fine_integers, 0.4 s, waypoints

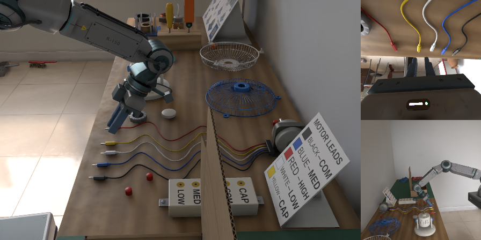R 568 -111 63, -57 -7 -82, 11 -99 1, 19. Camera 628 -920 589, 13 83 -54, 99 -15 -1
56767,-11089,6268,29588,1565,-9275,1894

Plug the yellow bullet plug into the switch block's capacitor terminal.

57474,-10970,2302,30106,-1155,-9457,1894
